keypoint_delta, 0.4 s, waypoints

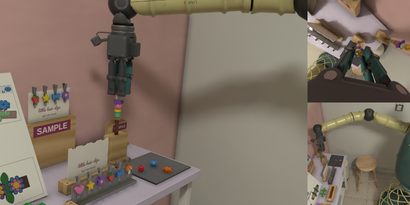R -79 217 1034, 0 100 0, 31 0 95, 23. Camera 435, 2 24 97, 100 -8 0

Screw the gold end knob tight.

R500501500535499503465499496
